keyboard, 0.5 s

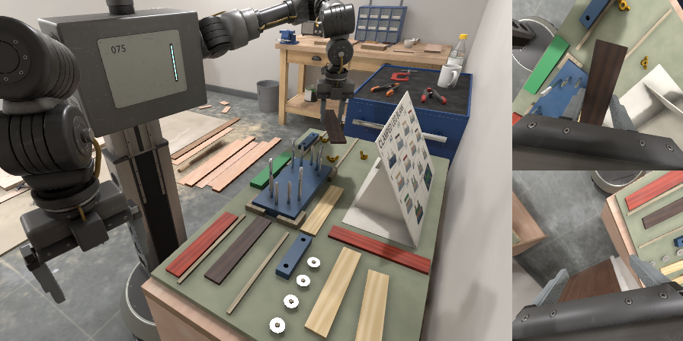R -232 351 290, 0 100 0, 73 0 69, 110. L 237 387 909, 1 100 1, 100 -1 -6, 44. Base. Camera 600, -1 54 84, 100 2 0

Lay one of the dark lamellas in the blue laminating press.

L> a83 f33 s84 e23 x10
